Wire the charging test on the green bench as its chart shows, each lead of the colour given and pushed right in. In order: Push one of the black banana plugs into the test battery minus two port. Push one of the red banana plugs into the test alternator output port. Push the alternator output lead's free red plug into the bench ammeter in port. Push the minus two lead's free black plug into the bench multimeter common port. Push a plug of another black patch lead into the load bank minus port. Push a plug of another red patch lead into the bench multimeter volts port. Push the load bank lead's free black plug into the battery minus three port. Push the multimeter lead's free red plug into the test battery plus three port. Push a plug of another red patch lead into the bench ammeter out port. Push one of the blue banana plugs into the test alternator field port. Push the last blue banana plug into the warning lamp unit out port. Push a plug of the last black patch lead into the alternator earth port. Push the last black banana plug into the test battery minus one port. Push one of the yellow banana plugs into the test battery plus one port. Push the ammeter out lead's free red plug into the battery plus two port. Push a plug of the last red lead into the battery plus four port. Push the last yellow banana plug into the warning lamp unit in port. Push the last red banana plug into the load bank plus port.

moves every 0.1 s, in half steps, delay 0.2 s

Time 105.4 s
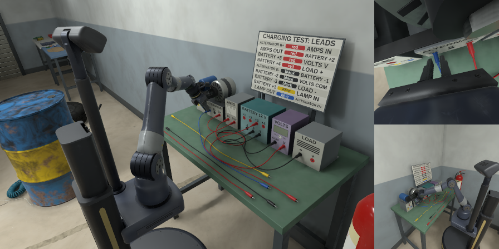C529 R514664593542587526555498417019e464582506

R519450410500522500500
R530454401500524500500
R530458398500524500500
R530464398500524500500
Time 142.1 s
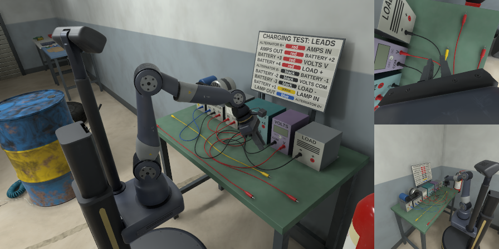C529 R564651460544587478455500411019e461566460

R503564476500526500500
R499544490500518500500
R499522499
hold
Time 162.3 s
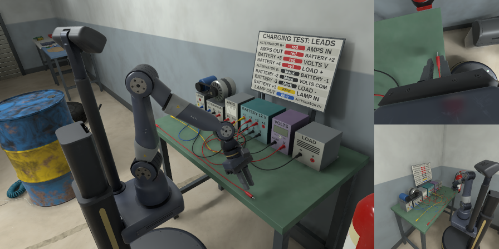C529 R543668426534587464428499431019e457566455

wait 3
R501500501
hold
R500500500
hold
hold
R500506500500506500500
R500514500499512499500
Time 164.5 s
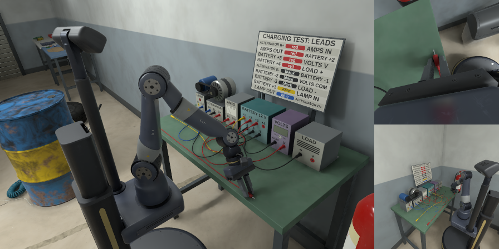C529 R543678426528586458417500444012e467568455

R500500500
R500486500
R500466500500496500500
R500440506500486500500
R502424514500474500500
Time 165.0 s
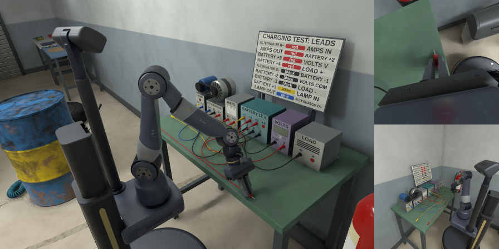C529 R543677426528586458417499444011e467568455

R507422529500466500500
R510426542500464500500
R513432550500464500500
R514436555500462500500
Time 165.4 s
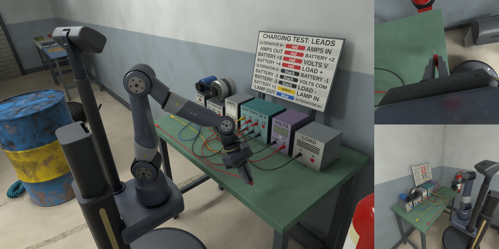C529 R543664428534586462426500433011e453565456

R515446559501462501500
R516456563501462501500
R519468569500464500500
R518478575500464500500
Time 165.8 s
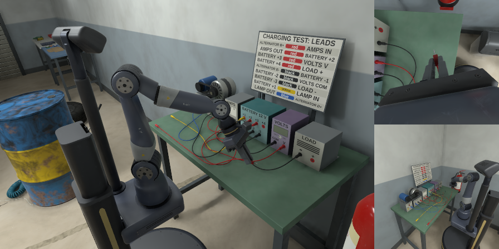C529 R546648441543586475451499413011e444565457

R520488579500462500500
R521496583500462500500
R522500585501464499500
R522502585503462500500
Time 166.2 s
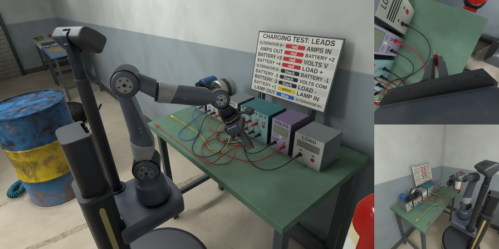C529 R550643455548587485474498404011e443565457

R524502584501462501500
R522504585500462500500
R524508584501464499500
R527514581501464499500
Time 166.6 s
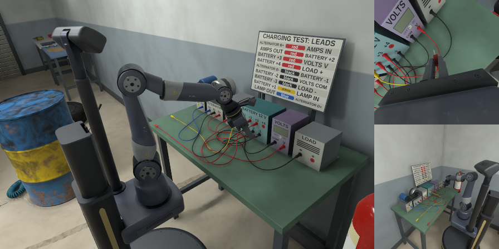C529 R555643476550587501505499400011e449565458

R529520578500464500500
R530526575500462500500
R530534564501464501500
R530538548503468500500
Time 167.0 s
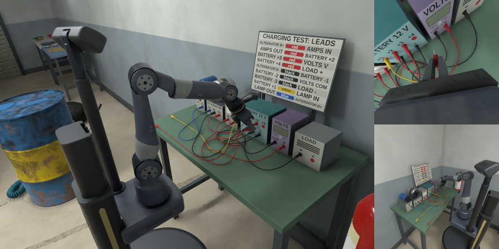C529 R560645492548587513529498404011e458566461

R525534531501476499500
R516526515501484499500
R507514505500492500500
R501504499
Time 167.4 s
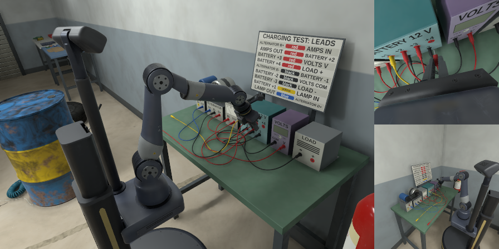C529 R567654506542587526554499416011e470569465

R499498499500500500500
hold
R501500499
R508498503
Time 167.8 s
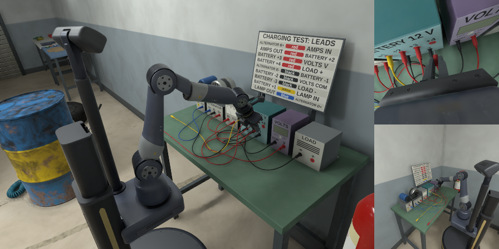C529 R568656507541587528557499418011e472570466

R515498508
R518498511
R518498511
R518498511501498499500
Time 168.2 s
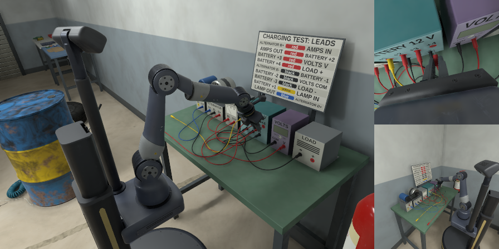C529 R570655508541587528557499418011e473570466

R518498511
R519498512
R519498512
hold
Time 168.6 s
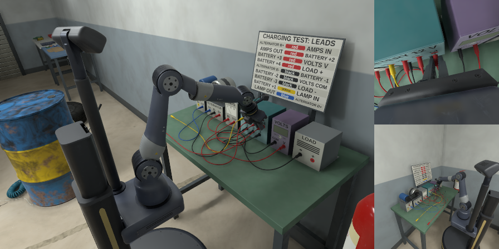C529 R574655510541587528558499418011e477572468

R511498506
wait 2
R504498502501500499500
R500498500500500500510
R500498500500500500508
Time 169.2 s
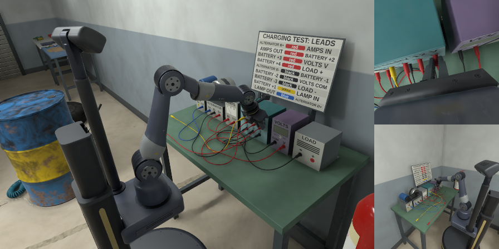C529 R575655511540587528558499418011e479572468

hold
R499500499
R497498497
R491484492
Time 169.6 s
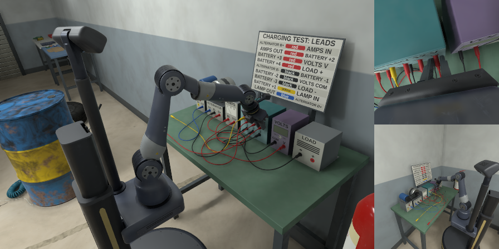C529 R575655511540588528558499418019e479572468

R481468490501498499500
R462452496501490499500
R444444510500480500500
R430460538500474500500
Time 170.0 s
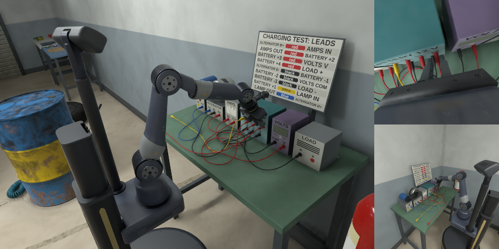C529 R572651510540587529559500419019e476571467

R420482563500472500500
R415492573500472500500
R417494572500472500500
R415494573500472500500
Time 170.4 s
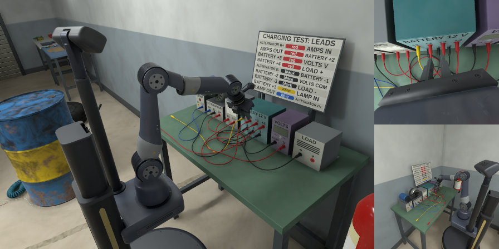C529 R556644519534587536573499432019e465567465

R415496573501472501500
R415498573501472501500
R415498576501472501500
R416498575500472500500
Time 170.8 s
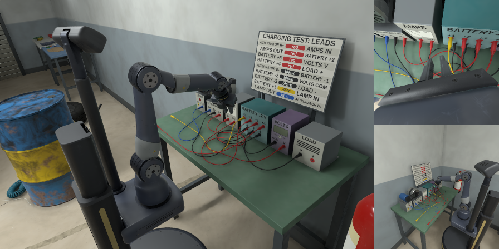C529 R537643535526587542586499449019e457566465

R416498575500472500500
R418500573501472501500
R418500573501472501500
R415498576501472501500
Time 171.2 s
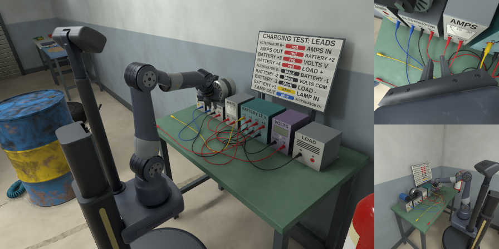C529 R521643550518587546594498466019e454566466

R415498573501472501500
R417500572501472501500
R418504573501472501500
R419510572503472500500
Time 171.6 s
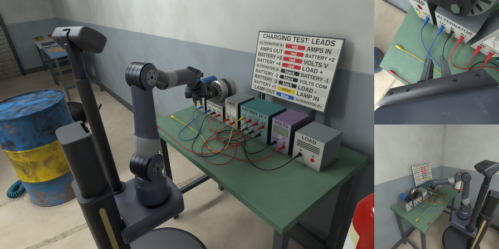C529 R500643568506587549599499489019e454566471

R418518570501472499500
R420526569500472500500
R422534569501472501500
R425540567501472501500
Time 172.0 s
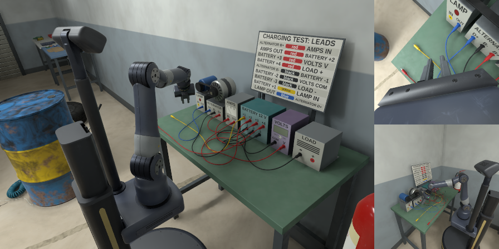C529 R484645582498587549600499507019e455568479

R428546564501472501500
R436558557501472501500
R449566545503472500500
R472560525503478500500
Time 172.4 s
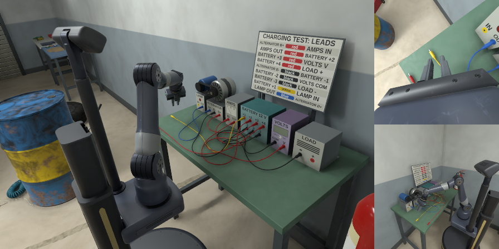C529 R466655598486587547595499531019e455573493

R491544508501486501500
R500522500
hold
hold
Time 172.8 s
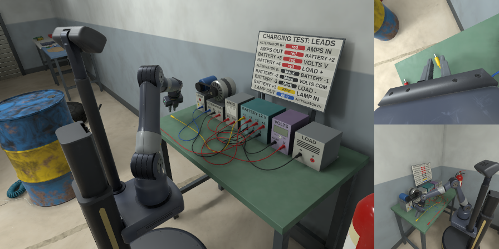C529 R460667603479587545590499544019e456579503

hold
R500498497
hold
R499498496
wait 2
R500498497
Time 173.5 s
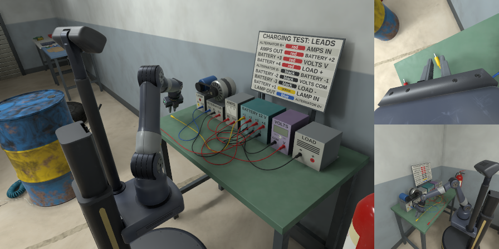C529 R460667603478587545590499544019e456579504

hold
R500498497500498500500
R500504497500494500500
R500512497500488500500
R500524497500480500500
R499532499500476500500
R497536497500484500500
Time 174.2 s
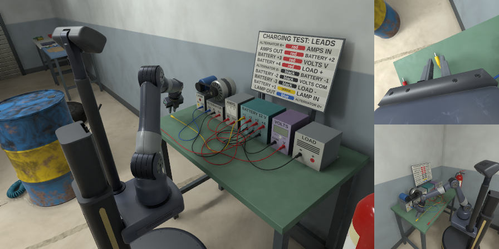C529 R460669603476587544588500548019e457579505

R500534497501492499500
R500522497
R500510497500500500500
hold
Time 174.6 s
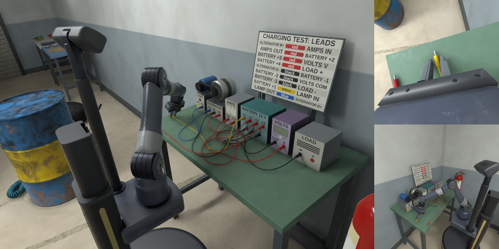C529 R460676603471587541581499559019e459583509

hold
R500502497500500500481
hold
hold
hold
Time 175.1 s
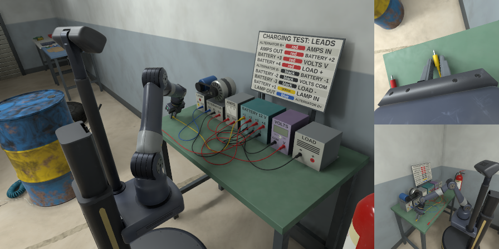C529 R460677603471587541581499559019e459583509

R501498499
R501484499
R501466499500504500500
R501452499500516500500
